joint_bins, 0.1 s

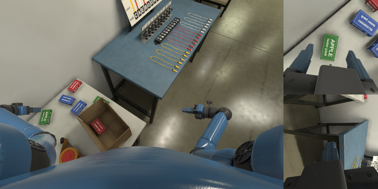R joints 42 1 83 53 -100 164, 418 -282 897, 34 74 -57, 23 52 82, 0. L joints 64 28 67 20 -82 -58, 396 695 935, 40 4 -91, 11 -99 0, 80. Torso joints 794. Base. Head 0 61. Camera 91 5 1702, 48 0 -88, 0 -100 0

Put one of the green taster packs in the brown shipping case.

128 126 131 128 128 129 0 129 129 126 129 128 127 218 128 128 128 128 128 128
